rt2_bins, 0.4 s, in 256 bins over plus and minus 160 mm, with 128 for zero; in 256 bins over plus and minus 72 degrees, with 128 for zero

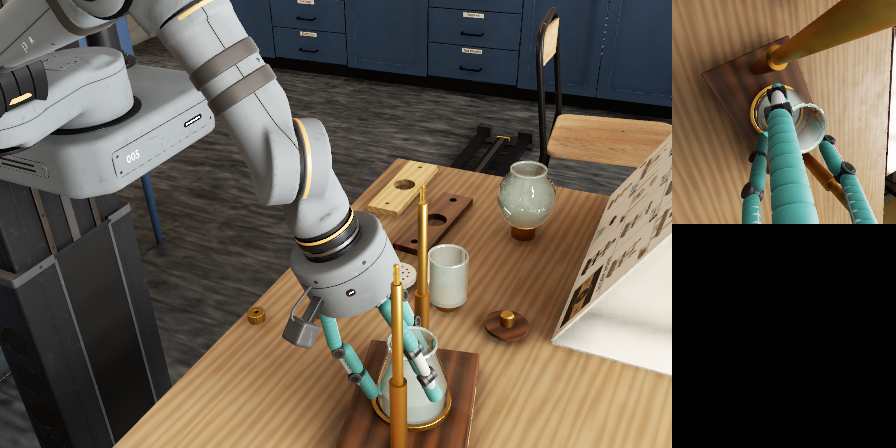R 593 -101 72, 31 19 -93, 78 52 36, 75. Camera 835 -647 638, -43 74 -52, 88 48 -6

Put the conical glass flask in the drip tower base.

0 126 129 127 128 128 128 122
